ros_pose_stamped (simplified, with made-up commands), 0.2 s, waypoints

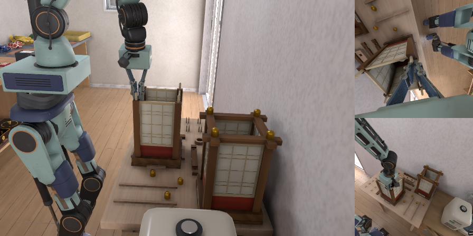R 335 -75 258, 0 22 -98, -100 4 1, 5. Base. Camera 473 -1001 601, 0 91 -41, 100 2 4
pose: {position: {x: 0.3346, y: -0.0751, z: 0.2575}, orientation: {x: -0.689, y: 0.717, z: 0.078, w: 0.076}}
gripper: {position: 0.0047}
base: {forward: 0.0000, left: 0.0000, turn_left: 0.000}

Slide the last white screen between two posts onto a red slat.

pose: {position: {x: 0.3345, y: -0.0751, z: 0.2566}, orientation: {x: -0.692, y: 0.714, z: 0.078, w: 0.076}}
gripper: {position: 0.0197}
base: {forward: -0.0001, left: 0.0000, turn_left: 0.000}
